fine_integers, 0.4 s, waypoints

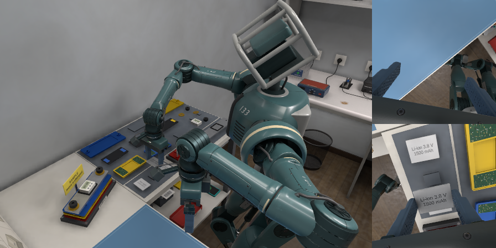R 445 -26 84, 1 0 -100, 82 -58 1, 59. L 274 370 259, 0 0 -100, 0 -100 0, 110. Base. Camera 254 886 849, 6 -84 -54, -100 -8 2
44472,-2585,8391,27870,14436,169,5920,27355,37023,25948,31404,15,0,11000,0,0,0

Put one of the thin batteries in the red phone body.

41083,-7278,10859,30454,7613,82,5563,27353,37008,25964,31408,15,6,11000,1,-1,0
